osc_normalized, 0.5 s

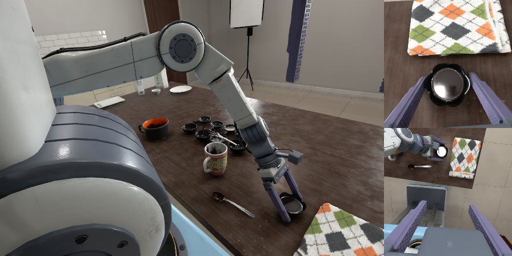R 547 -267 428, 0 0 -100, 0 -100 0, 80. L 701 -220 20, 1 -54 -84, -100 -2 0, 80. Camera 281 -311 492, 58 66 -47, 71 -69 -10

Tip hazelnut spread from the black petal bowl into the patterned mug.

[0.000, 0.000, 0.000, 0.000, 0.000, 0.000, -1.00, 0.002, -0.006, -0.006, 0.000, 0.000, 0.000, -0.50]
